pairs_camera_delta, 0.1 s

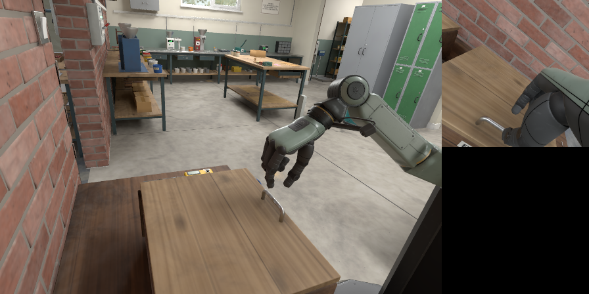R 143 83 604, -19 90 39, -92 -3 -39, 16, tips 19 31 149, 20 81 150, 8 53 89, -14 49 79. Camera 568, 6 -90 -43

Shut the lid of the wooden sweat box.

position x=+1 y=-35 z=-18 rotation rx=+0.0 ry=+0.1 rz=-0.3 grip=+15 thumb thumb_x=+0 thumb_y=-11 thumb_z=+0 index index_x=-1 index_y=+11 index_z=+0 middle middle_x=+0 middle_y=+0 middle_z=+0 ring ring_x=+0 ring_y=+0 ring_z=+0
